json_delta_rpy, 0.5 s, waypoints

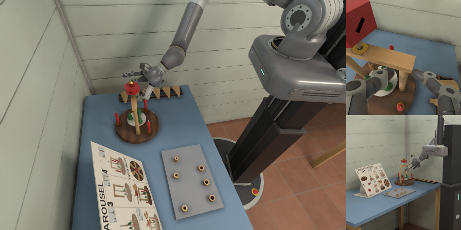R 635 -68 169, 70 35 -63, 45 -89 0, 34, tips 0 -30 176, 30 124 157, 0 27 178, -30 124 158. Base. Camera 473 573 774, -4 -65 -76, -100 -1 6

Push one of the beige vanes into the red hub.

{"arm": {"position": {"x": -38.8, "y": -20.1, "z": 11.4}, "rotation": {"roll": -2.0, "pitch": 0.9, "yaw": 0.9}, "thumb": {"thumb_x": 0.0, "thumb_y": 0.3, "thumb_z": 0.3}, "index": {"index_x": 0.0, "index_y": 0.3, "index_z": -0.3}, "middle": {"middle_x": 0.0, "middle_y": -0.1, "middle_z": 0.1}, "ring": {"ring_x": 0.0, "ring_y": 0.8, "ring_z": -0.2}}, "base": {"forward": 0.1, "left": 0.0, "turn_left": 0.0}}
